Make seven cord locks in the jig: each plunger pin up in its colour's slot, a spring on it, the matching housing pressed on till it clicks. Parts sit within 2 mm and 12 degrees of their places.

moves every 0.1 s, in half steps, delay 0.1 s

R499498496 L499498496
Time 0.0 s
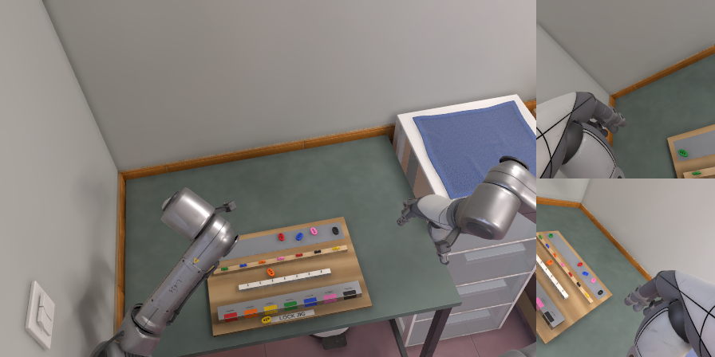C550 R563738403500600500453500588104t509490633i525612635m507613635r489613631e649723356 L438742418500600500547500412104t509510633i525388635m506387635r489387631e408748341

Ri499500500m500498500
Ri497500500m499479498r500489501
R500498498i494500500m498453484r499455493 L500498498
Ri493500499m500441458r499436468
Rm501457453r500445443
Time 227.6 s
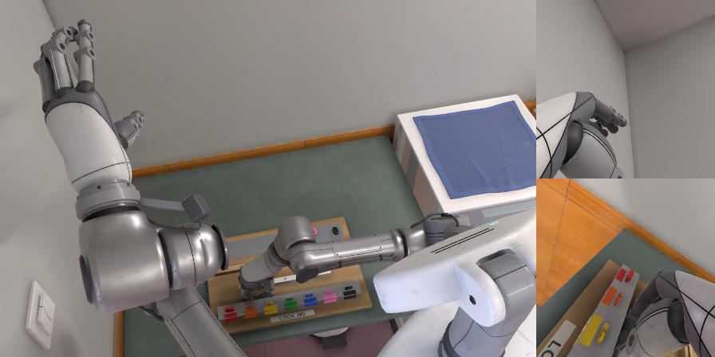C550 R471804408501600493401500485000t519546622i519558624m507547572r489545564e582757415 L446595370496517598537592486104t509510633i525388635m506387635r489387631e441685356

Rt501508496i502491495r500501498
R501496503t501509496m500500498r500501498
R500496504t501509496m500500498r500501498
R500496504t501509496
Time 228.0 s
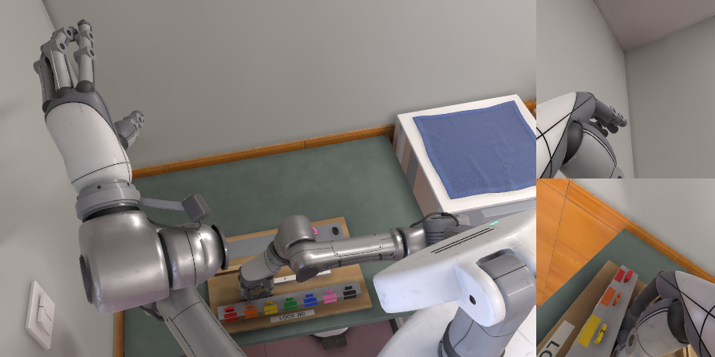C550 R471803408501600493401500485000t519546622i520558624m507548570r489546562e582756416 L446595370496517598537592486104t509510633i525388635m506387635r489387631e441685356

R500498504t501509496m500501498r500500499
R500500504t501509496
Rt501509496
R500498500t501509496
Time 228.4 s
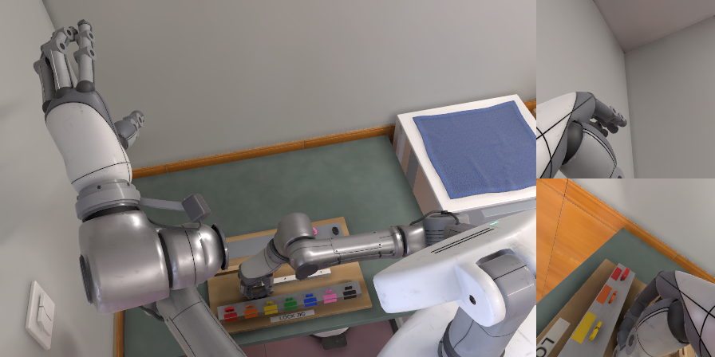C550 R471803410501600493401500485000t519546622i520558624m507549568r489546561e582756416 L446595370496517598537592486104t509510633i525388635m506387635r489387631e441685356

Rt501509496
Rt501509496
Rt501509496
Rt501509496
R501496498t501509496
R501492498t501509496
R501484498t501509496
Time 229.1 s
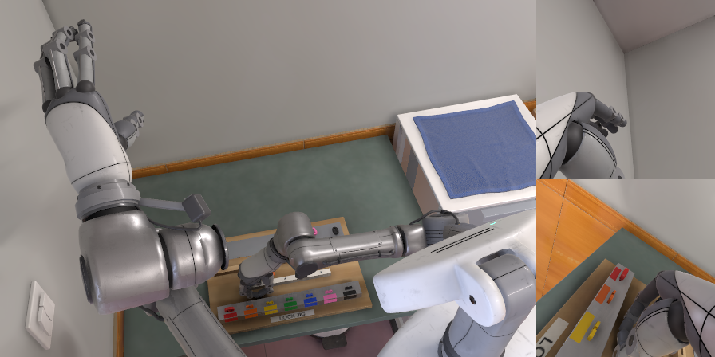C550 R471802410501600493401500485000t519546622i520558624m507549568r489546561e582756416 L446595370496517598537592486104t509510633i525388635m506387635r489387631e441685356

R501478498t501509496
R500478500496492498500t501509496
R499484502492484499500t501509496
R500490506488476497500t501509496
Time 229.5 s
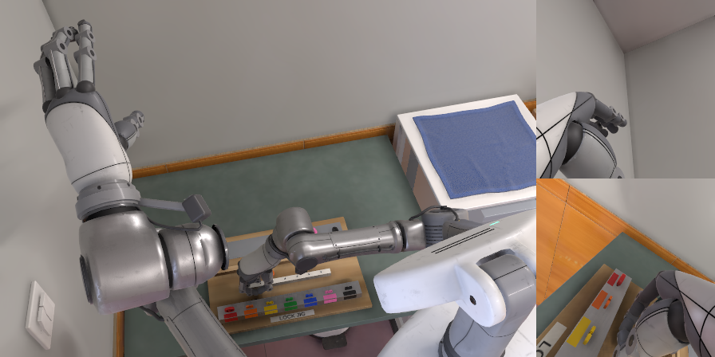C550 R470799410502600491402500479000t519546622i520558624m507549568r489546561e581753420 L446595370496517598537592486104t509510633i525388635m506387635r489387631e441685356

R500496506486472497500t501509496
R498496504488476497500t501509496
R499496502494486498500t501509496
R500496500498494499500t501509496
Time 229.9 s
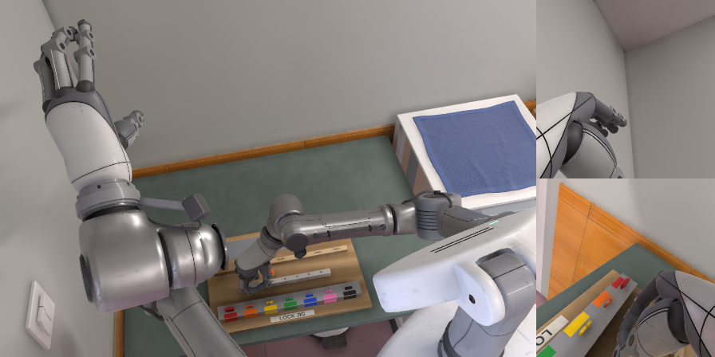C550 R470798411506599484407500464000t519546622i520558624m507549568r489546561e577747425 L446595371496517598537592486104t509510633i525388635m506387635r489387631e441685356

Rt501509496
Rt501509496
Rt501509496
Rt501509496
Rt501509496
Rt501509496
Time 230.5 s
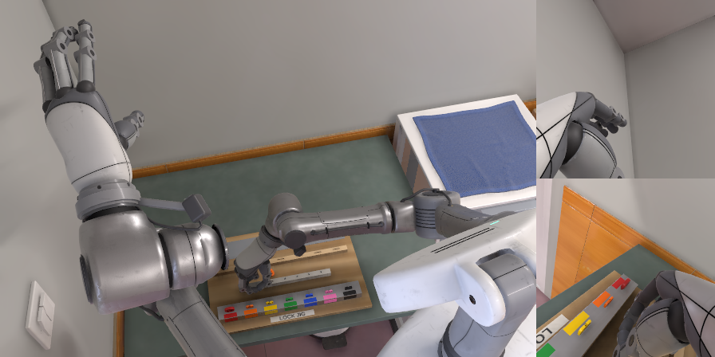C550 R470798411506599484407500463000t519546622i520558624m507549568r489546561e577747425 L446595370496517598537592486104t509510633i525388635m506387635r489387631e441685356

R500498496500502500500t501509496
R496500494502508501500t501509496
R492500494504514500500t501509496
R487500490506518500500t501509496
R481500488507522503500t501509496
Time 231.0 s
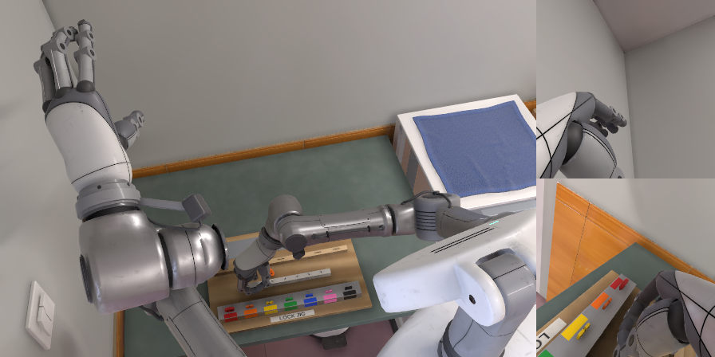C550 R469799411505599485405501470000t519546622i520558624m507549568r489546561e577749423 L446595370496517598537592486104t509510633i525388635m506387635r489387631e441685356

R481502488507522503500t501509496
R483502489508522501500t501509496
R487502490508518501500t501509496
R492506493506510502500t501509496
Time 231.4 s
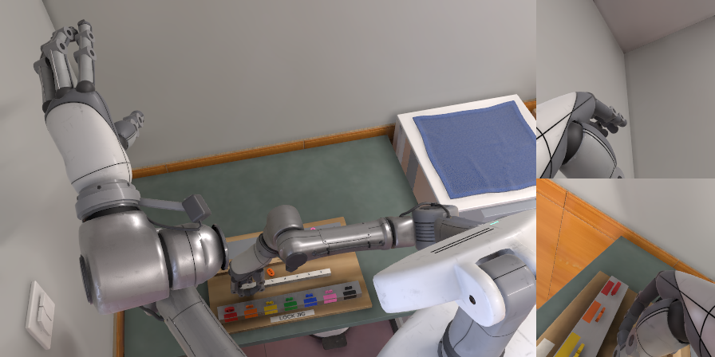C550 R465799409502599490401501485000t519546622i520558624m507549568r489546561e576754417 L446595370496517598537592486104t509510633i525388635m506387635r489387631e441685356

R495510496502504501500t501509496
R498512499t501509496
R501512498t501509496
R503510497t501509496
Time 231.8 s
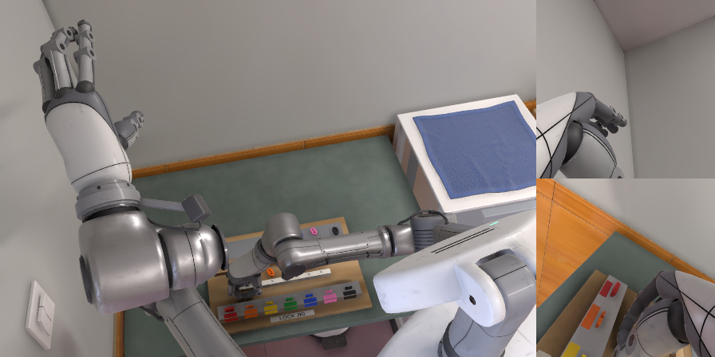C550 R464802408501600491401500489000t519546622i520558624m507549568r489546561e575755416 L446595370496517598537592486104t509510633i525388635m506387635r489387631e441685356

R503508499t501509496
R501504498t501509496
Rt501509496
Rt501509496
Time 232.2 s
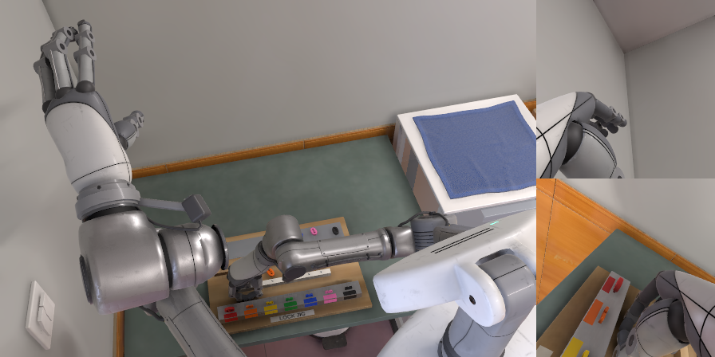C550 R464803408501600491401500488000t519546622i520558624m507549568r489546561e575756415 L446595370496517598537592486104t509510633i525388635m506387635r489387631e441685356

Rt501509496
Rt501509496
Rt501509496
Rt501509496
R502500494t501509496
R503500493t501509496
R503498493t501509496
R501498492t501509496
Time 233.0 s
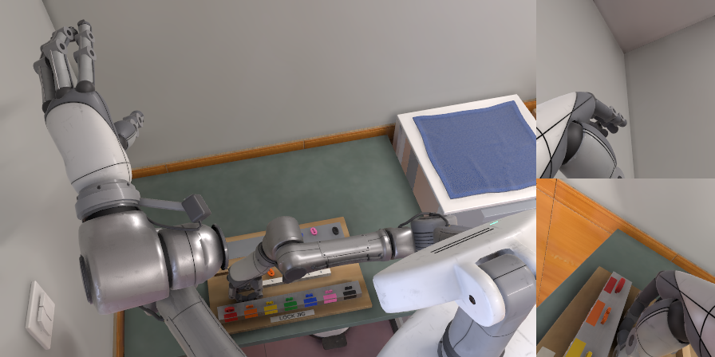C550 R464804407501600491401500489000t519546622i520558624m507549568r489546561e576756415 L446595370496517598537592486104t509510633i525388635m506387635r489387631e441685356

Rt501509496
Rt501509496
Rt501509496
Rt501509496
Rt501509496
Rt501509496
Rt501513494i502486492m500499501
